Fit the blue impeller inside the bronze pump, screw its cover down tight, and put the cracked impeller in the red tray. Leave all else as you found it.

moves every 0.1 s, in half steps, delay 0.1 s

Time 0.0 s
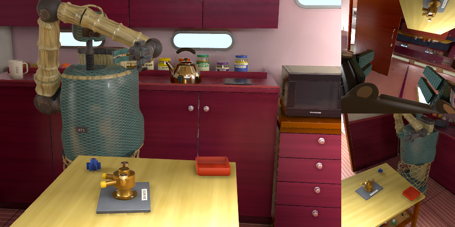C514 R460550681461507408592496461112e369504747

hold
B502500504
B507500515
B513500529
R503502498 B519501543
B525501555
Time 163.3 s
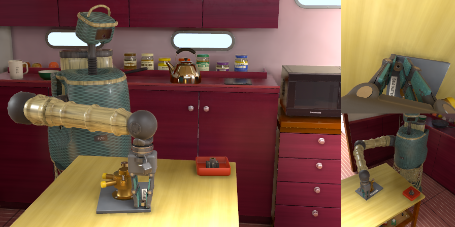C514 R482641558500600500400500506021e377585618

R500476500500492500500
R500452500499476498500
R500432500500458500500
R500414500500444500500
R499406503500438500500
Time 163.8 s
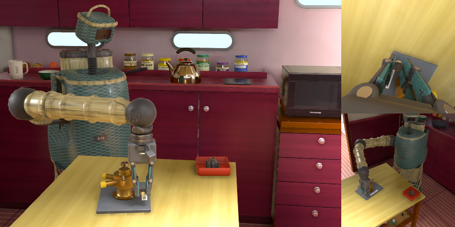C514 R481632558500600500401500489021e378582619

R484418506500438500500
R471440510500440500500
R453468517500442500500
R445488522500446500500
R453500519500462500500
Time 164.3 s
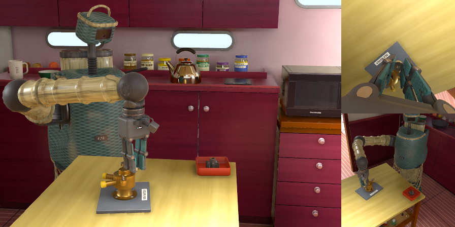C514 R474613561500600500425500433021e373575620

R470506513501480502500
R489506505501492502500
hold
hold
R501500502500500500500
hold
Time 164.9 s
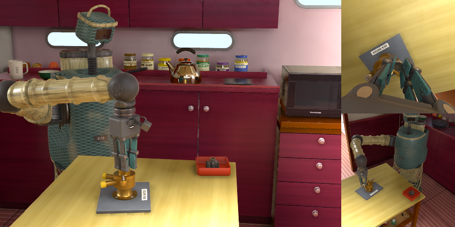C514 R469614563500600500436500423021e364575619

hold
hold
R495504503500498500500
R491510508
R489514509500498500500
R491516508500498500500
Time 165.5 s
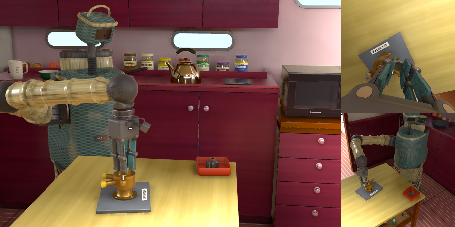C514 R467616564500600500437500423021e362576619

R495514503
R498514501
R501512502
R501514502
R500512500
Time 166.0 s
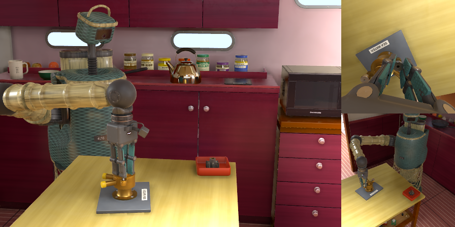C514 R467619564500600500437500422021e360577619

R500512500
hold
hold
hold
R501504502500530500500
R501504502500562500500
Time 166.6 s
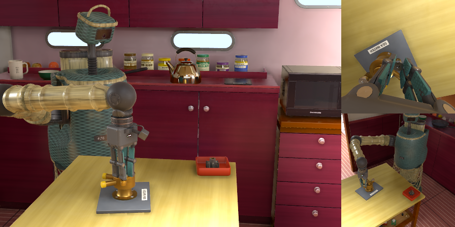C514 R466621564500600500437500422021e359578618

R501504502500586500500e501474509
R501504502500598500500
R501504502500604500500
R501502502500606500500
R501502502501606502500
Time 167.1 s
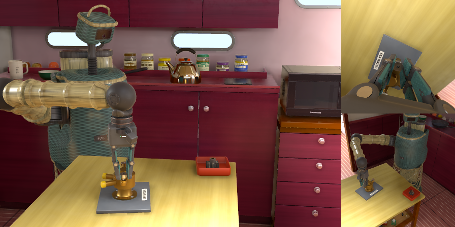C514 R466621564500600500401500488021e360573620

R501502502500604500500
R501502502500604500500
R501502502500604500500
R501502502500604500500
R501502502502606499500
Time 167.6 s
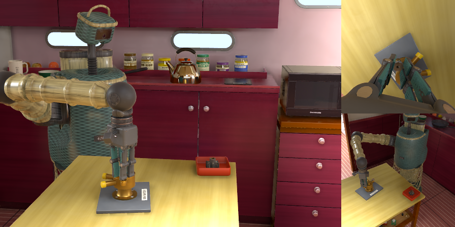C514 R466621564500600500434500575021e361567622

R501502502500608500500
R501502502500608500500
R501502502500608500500
R501502502500610500500
R501502502500608500500
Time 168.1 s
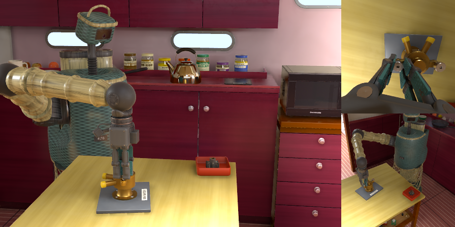C514 R466621564500600500527500596021e362561625

R501502502501608502500
R500502500502608499500
R500500500499478498500
R500500500498428501500
hold
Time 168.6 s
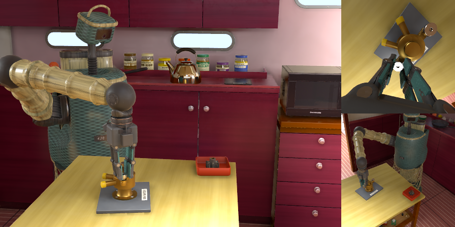C514 R466621565500600500584500554021e364556628

hold
hold
R500500500499530498490
R500500500498564501500
R500500500498574501500
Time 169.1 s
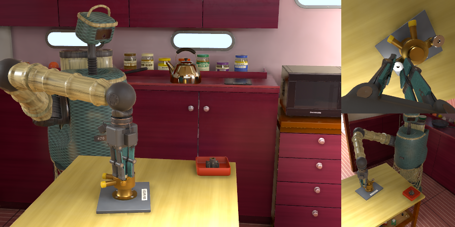C514 R466621564500600501576499565021e363557627

R500500500500564500500
R500500500500538500500
R500500500500514500500
hold
hold
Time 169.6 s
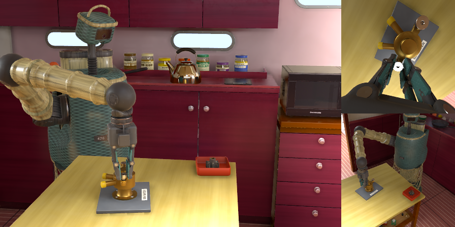C514 R466621564500600500597500525021e365554629

R500500500500534500500
R500500500500566500500
R500500500500574500500
R500498500500564500500
R500498500500540500500
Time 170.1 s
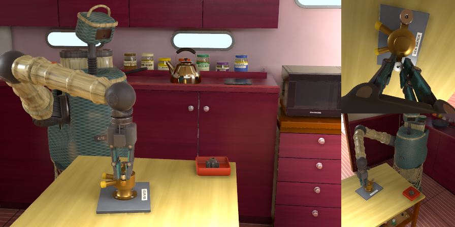C514 R466621564500600500600500494021e366551631

hold
hold
hold
R500498500500532500500
R500498500500566500500e517474518
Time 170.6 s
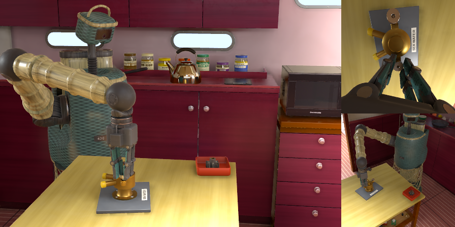C514 R466621564500600500596500470021e367550632

R500498500500574500500
R500498500500566500500
R500498500501540502500
hold
hold
